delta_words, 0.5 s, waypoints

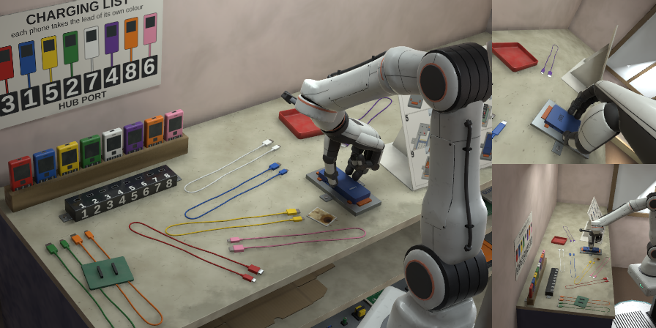R 320 1090 1565, 3 100 2, 79 -3 61, 40, tips 21 36 177, 34 98 178, 9 97 178, -14 57 94, -30 56 85. Camera 1139, 5 57 82, 100 -8 0

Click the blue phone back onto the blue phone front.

R up 6 close 1t500500500i499499500m499499500r500500500l500500500
